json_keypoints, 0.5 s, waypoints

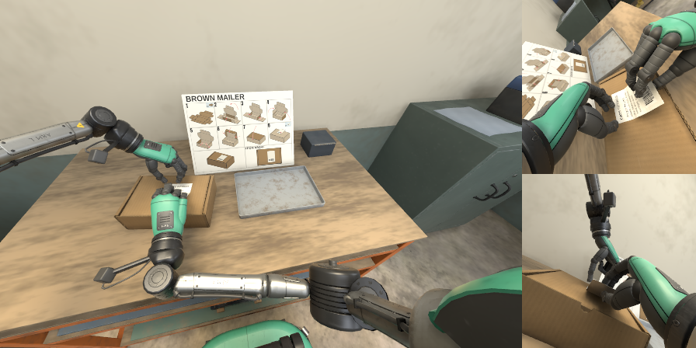R 493 158 109, 84 9 -53, 54 -7 84, 11, tips 15 33 124, 24 60 125, 6 60 125, -10 40 66, -22 39 59. L 578 166 102, 0 3 -100, -5 100 3, 25, tips 15 -27 125, 24 -66 125, 6 -67 125, -10 -40 66, -22 -39 59. Base. Head -12 37. Camera 145 -19 507, 69 -17 -70, -21 -98 3
{"right": {"points": [391.5, 146.9, 172.9, 484.1, 159.3, 95.9, 501.0, 157.1, 122.4], "thumb": [14.8, 33.5, 124.2], "index": [23.7, 60.1, 125.2], "middle": [6.2, 59.8, 125.0], "ring": [-9.8, 39.9, 66.0], "little": [-21.6, 39.4, 59.4]}, "left": {"points": [577.7, 163.1, 222.0, 577.0, 188.8, 102.7, 579.2, 144.0, 101.4], "thumb": [14.9, -26.7, 124.6], "index": [23.9, -66.4, 125.0], "middle": [6.0, -66.7, 125.1], "ring": [-9.6, -40.5, 65.8], "little": [-21.6, -39.2, 59.4]}, "base": [0.0, 0.0, 0.000], "head": [-0.216, 0.640]}

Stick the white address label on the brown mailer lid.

{"right": {"points": [391.5, 147.2, 172.8, 487.2, 159.1, 100.7, 498.0, 157.7, 117.5], "thumb": [14.9, 40.9, 124.2], "index": [23.8, 51.1, 125.4], "middle": [6.2, 50.7, 125.2], "ring": [-9.8, 40.2, 65.4], "little": [-21.4, 39.5, 59.4]}, "left": {"points": [561.4, 214.4, 218.8, 560.6, 240.3, 99.5, 562.7, 195.0, 98.3], "thumb": [15.0, -26.4, 124.5], "index": [23.3, -65.7, 125.0], "middle": [6.0, -66.8, 125.1], "ring": [-9.6, -40.5, 65.1], "little": [-21.5, -39.3, 59.5]}}
